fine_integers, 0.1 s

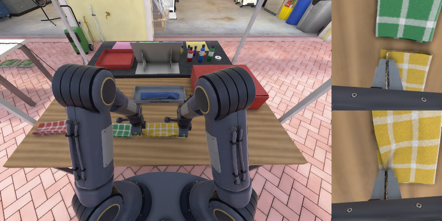R 392 -94 23, 0 0 -100, 100 -5 0, 3. L 404 153 24, 0 0 -100, 100 -5 0, 3. Base. Head 0 52. Camera 48 0 692, 62 0 -78, 0 -100 0
39248,-9373,2289,22736,21663,-31,260,40399,15348,2400,22793,21618,74,281,0,0,0,-13,8997

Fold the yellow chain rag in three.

38207,-9244,2372,22742,21665,-43,2360,39422,15399,2208,22796,21635,84,2244,2,-2,0,-10,8996
